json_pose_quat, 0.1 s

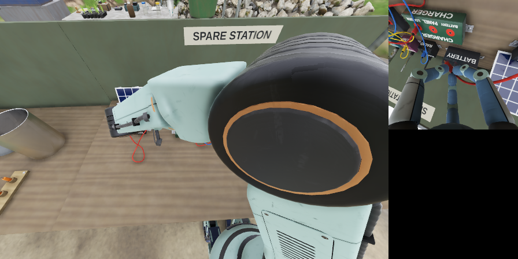R 444 300 146, 65 -31 -69, 46 88 4, 8, tips 0 -18 146, 9 2 144, -9 3 144. Base. Head -3 54. Camera 57 206 582, 58 -3 -81, -5 -100 0
{"arm": {"position": [0.444, 0.300, 0.146], "rotation": [0.386, 0.228, 0.891, -0.077], "gripper": 0.008, "thumb": [0.000, -0.018, 0.146], "index": [0.009, 0.002, 0.144], "middle": [-0.009, 0.003, 0.144]}, "base": [0.000, 0.000, 0.000], "head": [-0.050, 0.949]}

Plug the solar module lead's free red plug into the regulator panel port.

{"arm": {"position": [0.441, 0.282, 0.153], "rotation": [0.392, 0.324, 0.861, 0.015], "gripper": 0.000, "index": [-0.002, 0.001, 0.139], "middle": [0.001, 0.002, 0.139]}, "head": [-0.052, 0.947]}
